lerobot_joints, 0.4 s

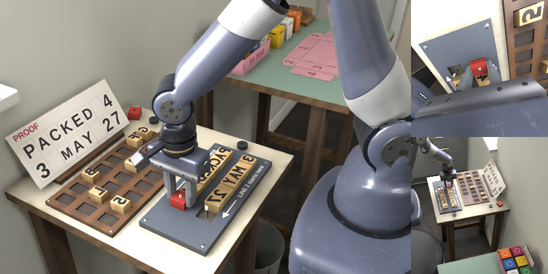R joints -24 33 107 0 40 -66, 396 148 34, 0 0 -100, 100 -1 0, 33. Torso joints 459. Base. Camera 37 655 607, 42 -71 -57, -86 -50 -1
{"j1.pos": -23.8, "j2.pos": 33.3, "j3.pos": 107.1, "j4.pos": -0.4, "j5.pos": 39.6, "j6.pos": -65.6, "grip.pos": 30, "t1.pos": 459.1, "forward.pos": 0.0, "left.pos": 0.0, "turn_left.pos": 0.0}

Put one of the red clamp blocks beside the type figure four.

{"j1.pos": -23.7, "j2.pos": 34.2, "j3.pos": 107.0, "j4.pos": -0.4, "j5.pos": 38.9, "j6.pos": -65.7, "grip.pos": 23, "t1.pos": 459.2, "forward.pos": 0.0, "left.pos": 0.1, "turn_left.pos": 0.0}
